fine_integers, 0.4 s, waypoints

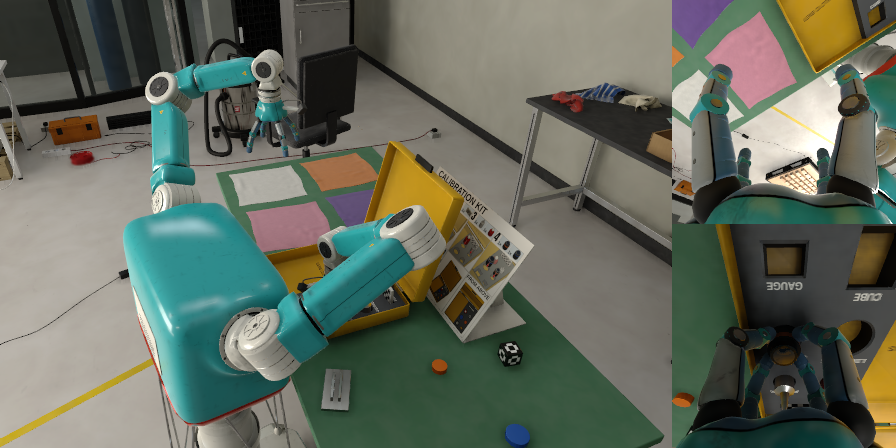R 320 -50 47, 0 0 -100, 83 56 0, 30, tips 0 -21 123, 21 0 123, 0 22 123, -22 0 123. L 350 334 357, 0 0 -100, 0 -100 0, 126, tips 0 73 123, 73 0 123, 0 -73 123, -73 0 123. Base. Camera -164 -861 952, 42 71 -56, 86 -52 -1
32039,-5043,4745,-14643,-27770,2,2994,0,-2100,12309,2117,0,12263,0,2234,12291,-2247,0,12256,34967,33360,35745,31407,8,-26,12610,0,7272,12312,7280,0,12308,0,-7280,12308,-7279,0,12309,0,0,0

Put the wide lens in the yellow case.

32016,-5038,4314,-14650,-27768,8,1621,0,-974,11808,505,0,11525,0,436,11527,-647,0,11456,34976,33361,35742,31406,10,-14,12610,0,7273,12311,7281,0,12308,0,-7280,12308,-7279,0,12308,-4,-7,12
